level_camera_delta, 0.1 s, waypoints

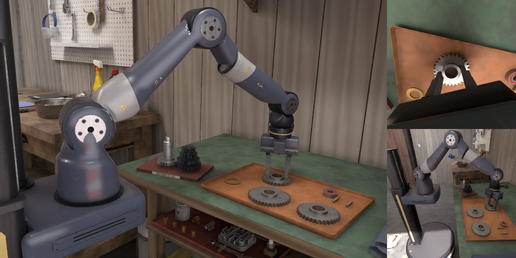R 267 394 1035, 0 100 0, 97 0 -26, 44. Base. Camera 422, 1 24 97, 100 -2 0

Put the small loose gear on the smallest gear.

R500500500500499500490 B501499501
